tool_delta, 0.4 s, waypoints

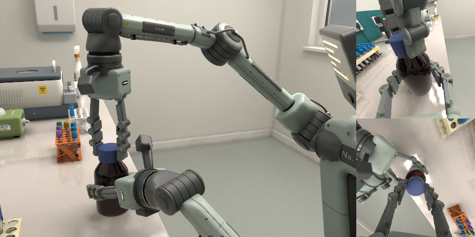R -136 254 620, 0 100 0, -91 0 41, 45. L -141 340 625, -59 35 73, 78 0 63, 68. Camera 394, 0 30 96, 100 0 0

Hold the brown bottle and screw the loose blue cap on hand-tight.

R500500499500500500524 L501500500502500499531
